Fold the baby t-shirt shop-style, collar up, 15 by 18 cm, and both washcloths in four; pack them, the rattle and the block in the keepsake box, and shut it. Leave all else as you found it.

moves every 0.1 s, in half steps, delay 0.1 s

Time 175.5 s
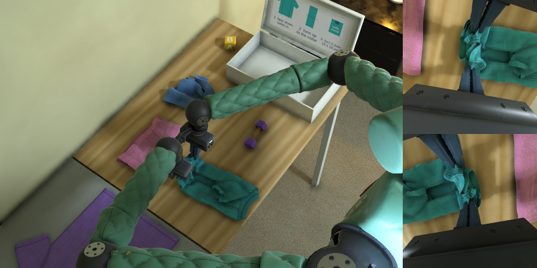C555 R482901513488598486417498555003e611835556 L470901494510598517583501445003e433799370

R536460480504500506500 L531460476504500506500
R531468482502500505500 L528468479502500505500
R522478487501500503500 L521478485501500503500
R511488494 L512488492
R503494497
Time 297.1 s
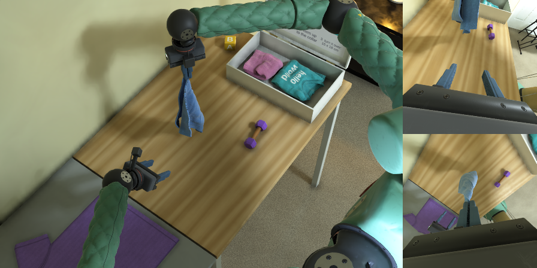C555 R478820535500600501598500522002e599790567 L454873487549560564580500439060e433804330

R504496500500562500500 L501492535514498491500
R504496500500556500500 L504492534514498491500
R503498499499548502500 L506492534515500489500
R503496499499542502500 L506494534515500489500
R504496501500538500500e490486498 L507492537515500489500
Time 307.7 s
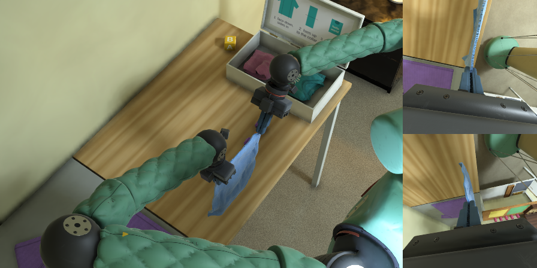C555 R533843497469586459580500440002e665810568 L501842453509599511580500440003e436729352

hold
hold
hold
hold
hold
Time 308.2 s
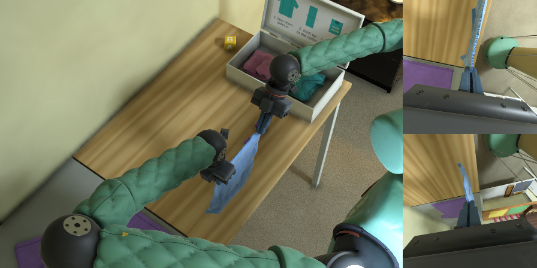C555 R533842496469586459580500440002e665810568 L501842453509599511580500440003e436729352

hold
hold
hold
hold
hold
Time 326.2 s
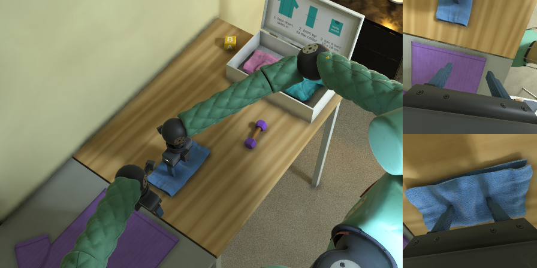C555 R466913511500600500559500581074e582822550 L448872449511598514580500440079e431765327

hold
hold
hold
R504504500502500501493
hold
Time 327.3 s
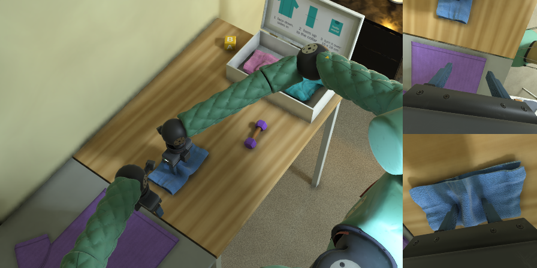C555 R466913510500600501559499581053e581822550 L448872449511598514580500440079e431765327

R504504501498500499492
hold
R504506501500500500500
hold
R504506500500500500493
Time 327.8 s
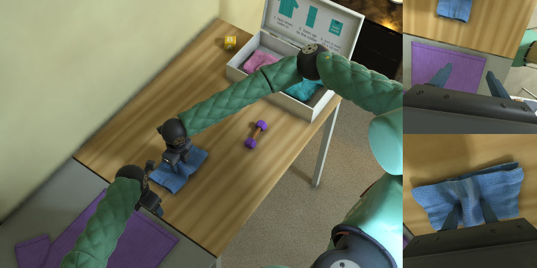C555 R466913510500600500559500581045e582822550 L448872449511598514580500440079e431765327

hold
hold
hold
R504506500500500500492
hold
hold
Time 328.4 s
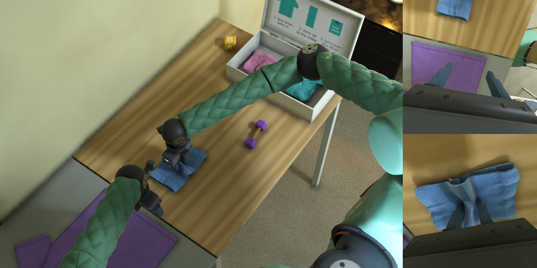C555 R466913510500600500559500581031e582822550 L448872449511598514580500440079e431765327

hold
R504506501500500500493
hold
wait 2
R504506500500500500492
hold
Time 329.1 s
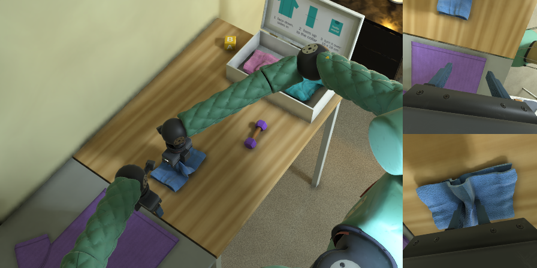C555 R466913511500600500559500581018e582822550 L448872449511598514580500440079e431765327

hold
hold
R504506500500500500491
R504506500500500500491
R504506500500500500493
R504506500500500500493
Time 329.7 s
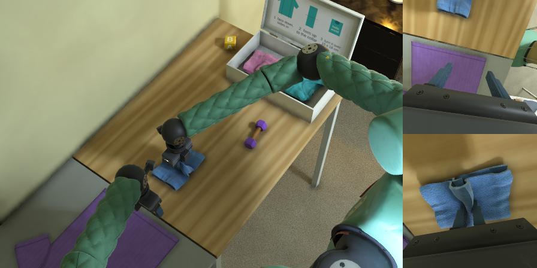C555 R466913511500600501559500581011e582822550 L448872449511598514580500440079e431765327

R504506500500500500494
R504506500500500500494
R504506500500500500494
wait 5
R504498500
R504488500
R504470501
R504452501
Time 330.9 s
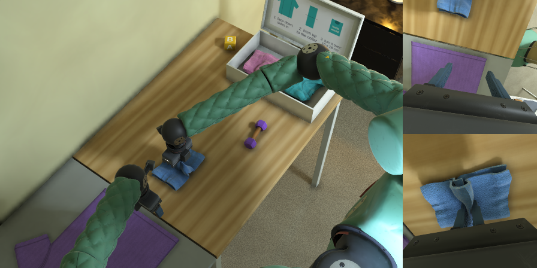C555 R466911511500600501559499581011e582821550 L447872449511598514580499440079e431765327

R504440500
R503438497e490476505
R501436498e488472504
R502438501e490472505
R505438504498496499500 L502498501
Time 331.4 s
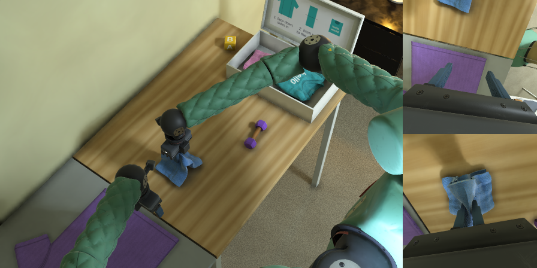C555 R466897511500600501559499581011e583814554 L448872449511598514580500440079e431765327

R505436508498490499500
R509434521500486500500
R514438531500484500500
R517446543500478500500
R520456553500470500500
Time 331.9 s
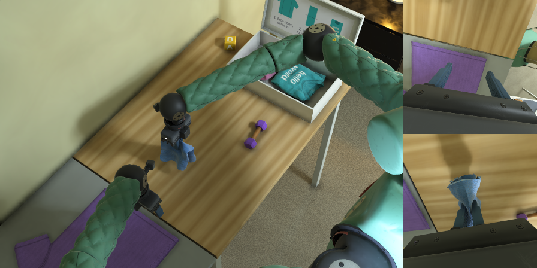C555 R468881515500600501550499586011e587806558 L448872449511598514580500440079e431765327

R521462562500466500500e518472515
R521468566500466500500
R523470578500464500500
R526474583500462500500
R527478586500464500500
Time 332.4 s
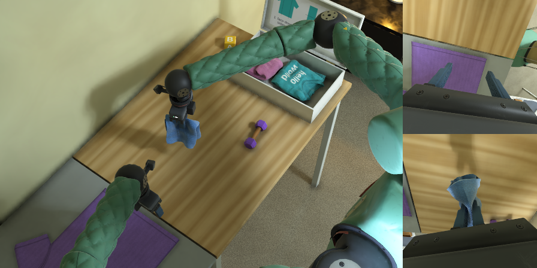C555 R473872536500600501518499598011e596799564 L448872449511598514580500440079e431765327

R527480586500464500500e522486511
R526482587500464500500e518486509
R524484587500466500500e514486508
R527486586502466501500
R529486586506464502500
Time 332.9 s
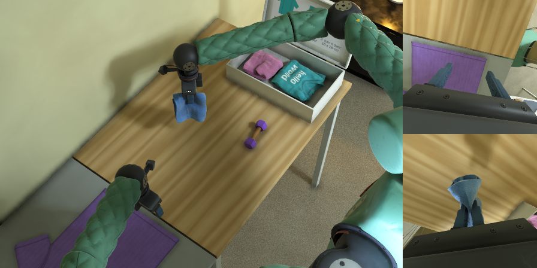C555 R479869556500600500491500600011e606794568 L448872449511598514580500440079e431765326

R527488586507466505500
R526490592509468505500
R524492587510468506500e517494505
R525492589510468506500e517492505
R524490587508468507500
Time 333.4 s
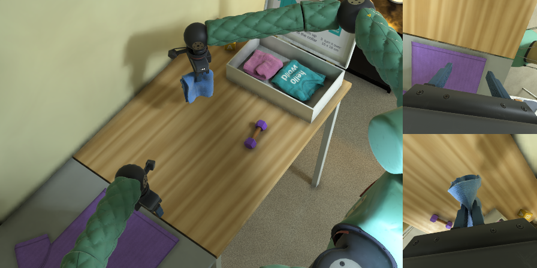C555 R485867579495600507462492592011e615791571 L448872449511598514580500440079e431765326

R526492587509468505500
R530492589510468506500
R531494585510468506500
R537494587510468508500e520502504
R537496581510472508500e518502503
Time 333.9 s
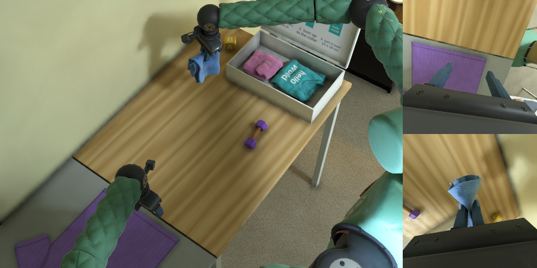C555 R492866603487599511439483577011e625790573 L448872449511598514580500440079e431765326

R543496583512478509500e523506502
R545498578513484510500e530510501
R549498577515488512500e529510503
R552502576513488511500
R549504577513488511500
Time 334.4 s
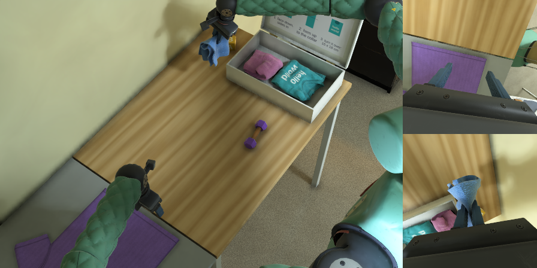C555 R504866624476595519429470564011e638790574 L448872450511598514580500440079e431765326

R547506576513490511500
R543508577515490512500
R540512578515492512500e507516498
R530528567512496513500
R523540556512500513500
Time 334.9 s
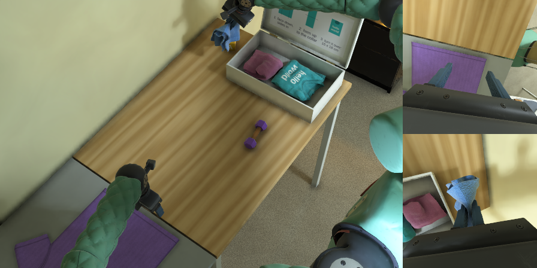C555 R515870645466590526428457554011e646793574 L448872450511598514580500440079e431765326

R515548532509500510500
R507544509
R503534499503500503500
R501520496
R501506496
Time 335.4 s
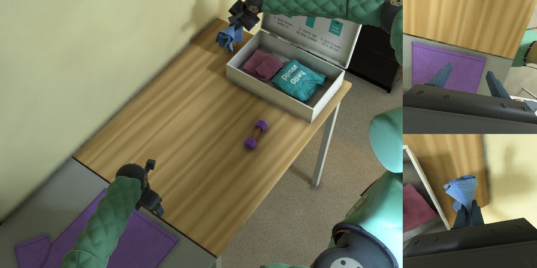C555 R518882651460587530431450552011e646799573 L448872450511598514580500440079e431765326

hold
hold
hold
hold
hold
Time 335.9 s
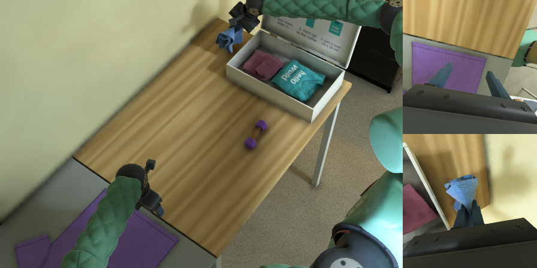C555 R518882651460587530431450552011e646800573 L448872450511598514580500440079e431765326

R500494496
hold
R500494496
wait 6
R502498494
R507502492
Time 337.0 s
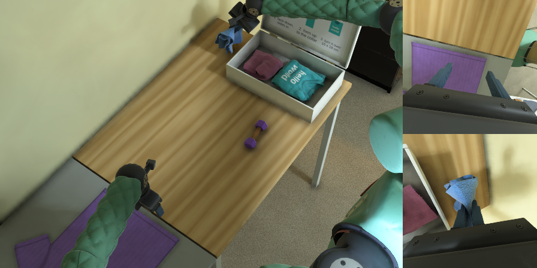C555 R517882651460587530431450552011e646800573 L448872450511598514580500440079e431765326

R515510489
R521514485
R523514479
R527510476e507504498
R527506474
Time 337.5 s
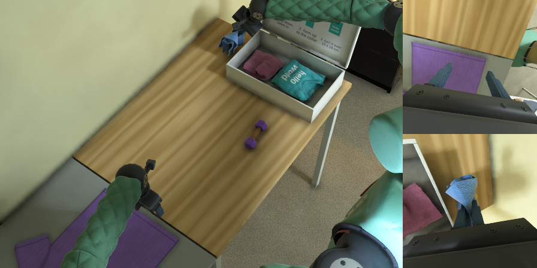C555 R522886648460587530431450552011e652800572 L448872450511598514580500440079e431765326

R529504475
R527504474
R527502474501500503500
R527502474
R527504474503500503500
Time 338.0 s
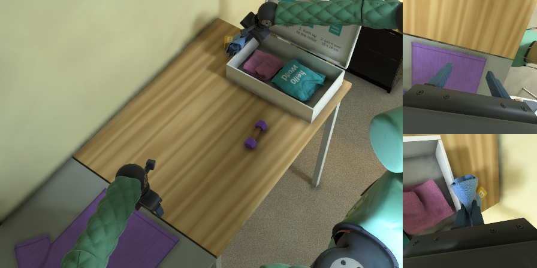C555 R529888641460586531431449552011e661799571 L448872450511598514580500440079e431765327

R529506475
R527510474
R526514478501500503500
R521520480
R521524485503498503500
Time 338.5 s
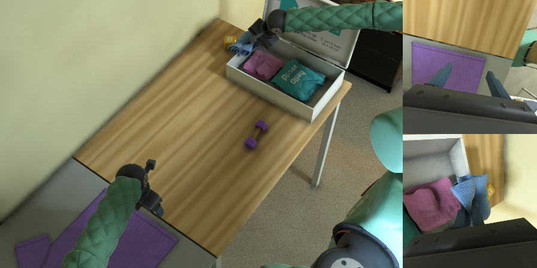C555 R536892636458585532432447551011e669800570 L448872450511598514580500440079e431765327

R515520484
R515520484503500503500e496512499
R514520486504500506500e494512500
R516520487504500506500
R517518485504500506500
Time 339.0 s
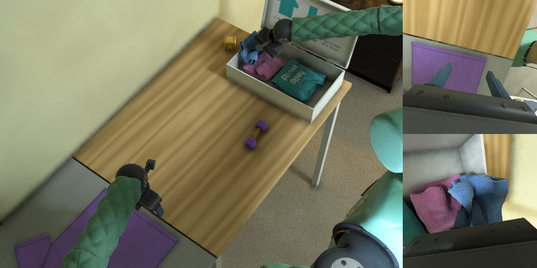C555 R540898633455583534434444550011e673801569 L448872450511598514580500440079e431765327

R517514483504500506500
R522512483504500506500
R522508481505500504500
R518502481505500504500
R516500487505500504500
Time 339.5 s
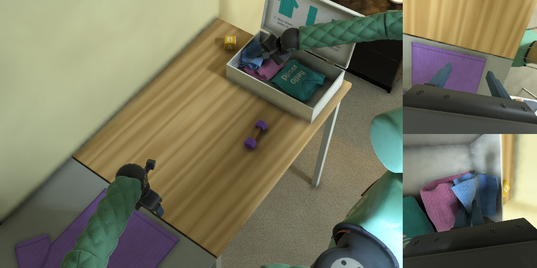C555 R545902629452580536436440548011e679803567 L448872450511598514580500440079e431765327

R510498491
R505496493501500503500
hold
hold
hold
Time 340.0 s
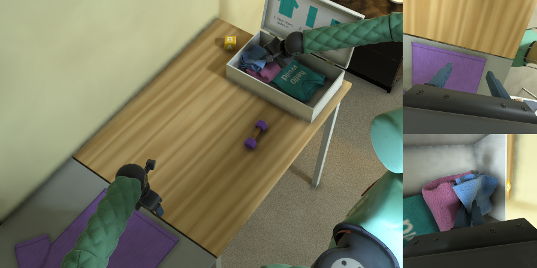C555 R547903628451579537437438547011e681803567 L448872450511598514580500440079e431765327

R499496497500500500510
R499496497500500500506
hold
R501496496
hold
hold
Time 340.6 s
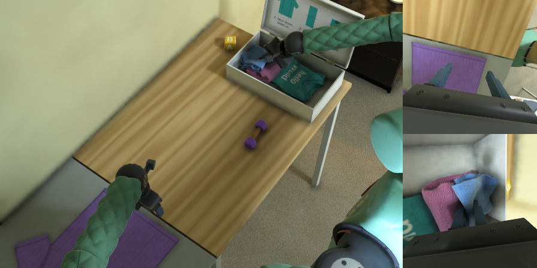C555 R547903628451579537437438548017e681803567 L448872450511598514580500440079e431765327

R501494498500500500507
hold
hold
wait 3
R502496494
R505492491
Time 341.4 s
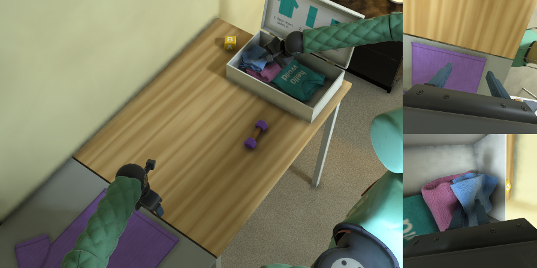C555 R547903628451579537437439548024e681803567 L448872450511598514580500440079e431765327

R511488489499500497500
R517484485498500495500
R520480482496500494500
R522476481496500494500
R522474481495500492500
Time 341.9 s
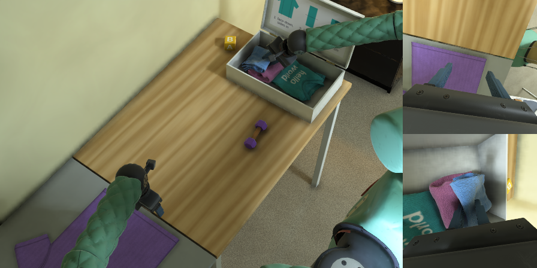C555 R552899625454582535435442549024e685799566 L448872450511598514580500440079e431765327

R521474480492500488500
R517468485489500485510
R506462490485500479500
R497456492480500475522
R490454494479500472500e438488521
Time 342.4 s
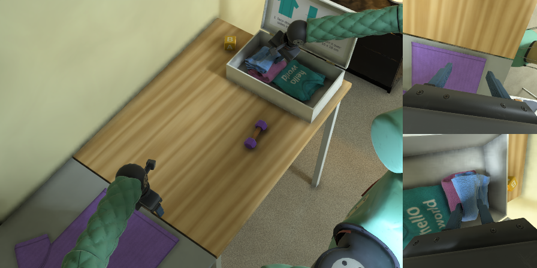C555 R554891622468591525427459555046e684795567 L448872450511598514580500440079e431765327

R487454495479500472514e431484522
R480452496479500470500e418494522
R475454503479500470514e408500520
R466458506480500473500e396502519
R467468508483500478505e399502516
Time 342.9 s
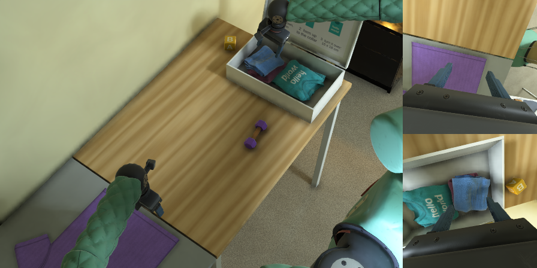C555 R549881622492599506421490560074e667792572 L448872450511598514580500440079e431765327

R473476509489500483500
R485486505494500489500
hold
hold
R501494496
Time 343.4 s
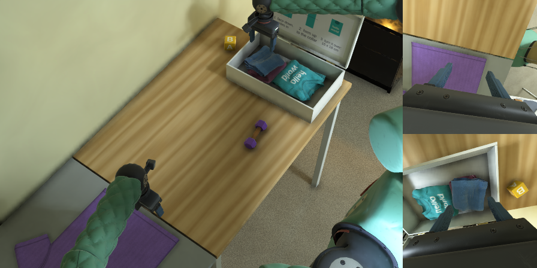C555 R545878624500600500420500560079e658791573 L448872450511598514580500440079e431765327

hold
R499496491
R500498478
R498496454498498499495
R496496428499496497500
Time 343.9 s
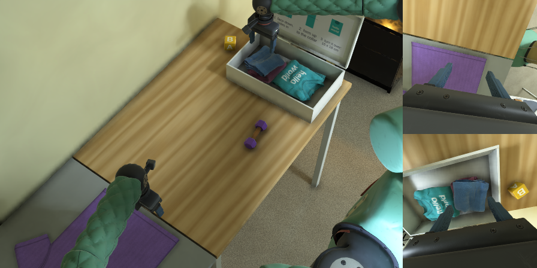C555 R544878620501600500420500560079e659791573 L448872450511598514580500440079e431765327

R493496409499496497490
R492496400498496495500e491500501
R492496398498496495495
R491496398497494497500
R490500399497494497495
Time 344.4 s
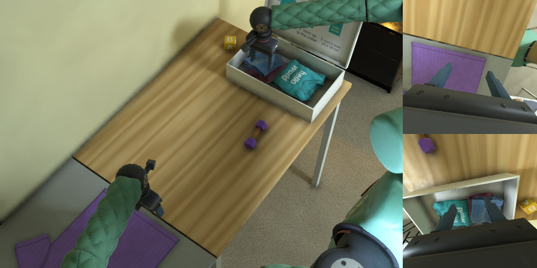C555 R542878595504600499417504556064e662791573 L448872450511598514580500440079e431765327

R490498399495496496500
R491500398496496494496e469506503
R488504399498496495500
R485510400497494497497
R486516398497496497500
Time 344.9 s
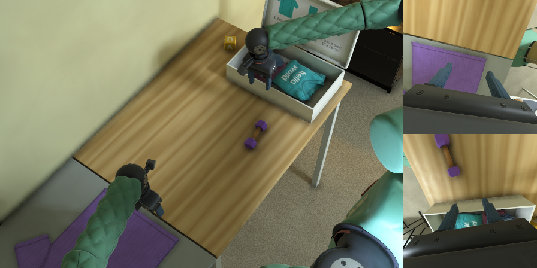C555 R539879569508600497415508552052e658792573 L448872450511598514580500440079e431765327

R488522403497496497495
R487530407495496496500e451524500
R488542416495496496496e447528499
R490548432497496497500e448530497
R496554449499496497500
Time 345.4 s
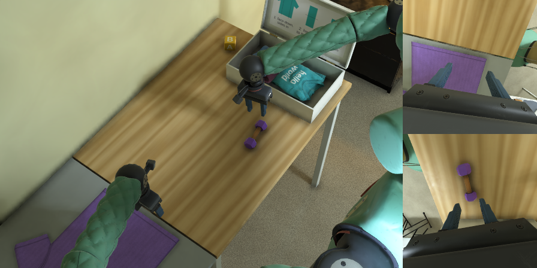C555 R536889547511599494414513549043e649798573 L448872450511598514580500440079e431765327

R499552470
R501540487
R502526494
R503516497
hold
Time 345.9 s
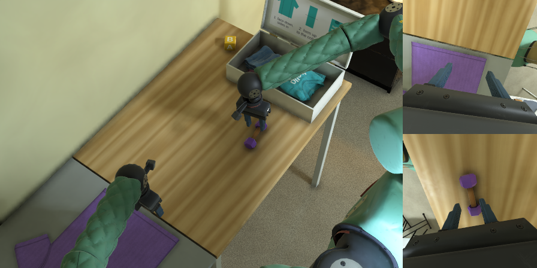C555 R535899542512599494413513548043e646803572 L448872449511598514580500440079e431765327

R500498500
hold
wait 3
R502498501
R502500501
hold
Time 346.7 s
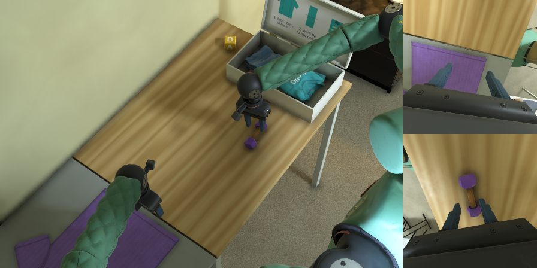C555 R535899543512599494413513548043e646803572 L448872449511598514580500440079e431765327

R503498499
hold
hold
R503502499
R503508499
R503518499
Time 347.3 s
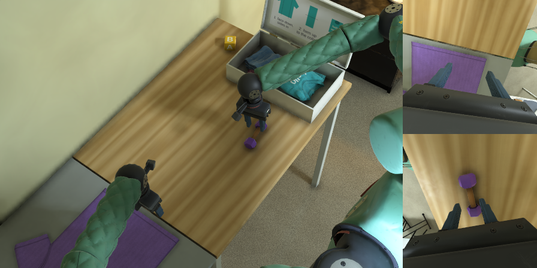C555 R535901543512599494413513548043e646804572 L448872449511598514580500440079e431765327

R503524497
R503530497
R503532497
R505532498
R505528498500500500500
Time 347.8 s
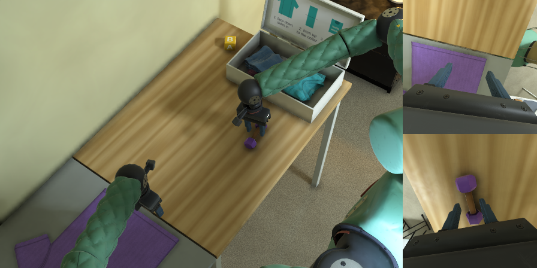C555 R536909543512599494413514548043e645808571 L448872449511598514580500440079e431765327

R503520499
R503512499
R503504499
hold
hold
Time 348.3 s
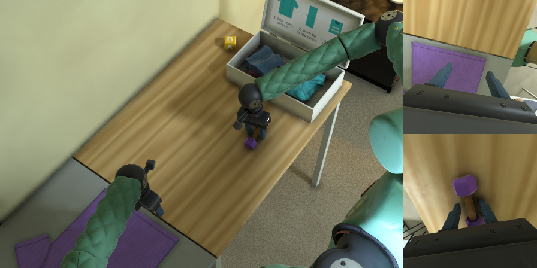C555 R536913542512599494413514548043e644810570 L448872449511598514580500440079e431765327

R501496498500500500494
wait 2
R502498501500500500494
R502498501500500500494
R503498499500500500494
R503498499500500500494
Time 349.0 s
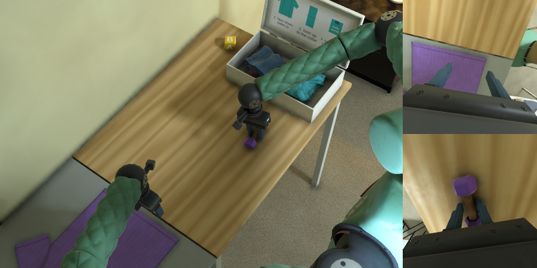C555 R536913543512599494413514548028e644810570 L448872449511598514580500440079e431765327

R501496498500500500494
R501496498500500500494
R501498498500500500494
R503498499500500500494
R503498499500500500494
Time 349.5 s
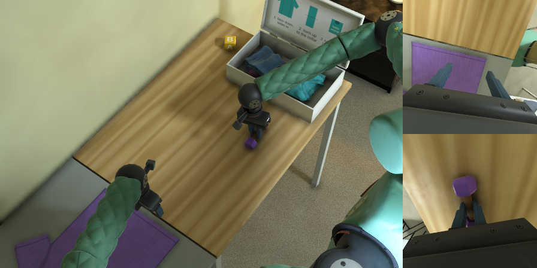C555 R536913542513599494413514548015e644810570 L448872449511598514580500440079e431765327

hold
R500498500500500500494
hold
hold
R503498499
Re487496501
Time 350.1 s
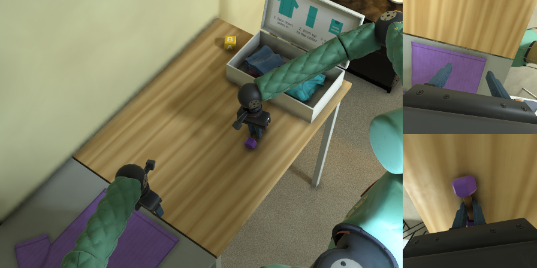C555 R536913543513599493413514548015e644810570 L448872449511598514580500440079e431765327

hold
hold
hold
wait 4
R503486497
R503470499
